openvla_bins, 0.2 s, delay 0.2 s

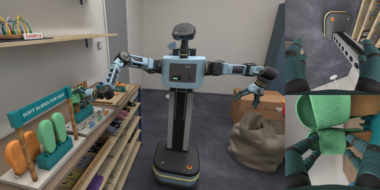R -412 15 1083, -91 14 38, 24 94 25, 51, tips 19 -33 131, 19 34 131, -19 35 131, -19 -34 131. L 671 45 1101, -31 78 54, -92 -38 3, 112, tips 19 66 131, 19 -66 131, -19 -66 131, -19 66 131. Base. Camera 594, -2 -93 -37

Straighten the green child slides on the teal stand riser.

128 128 128 128 128 128 128 128 124 129 128 132 128 128 133 128 128 123 128 128 128 128 128 128 128 255 128 128 128 128 128 128 128 128 128 128 128 128 128 128 128
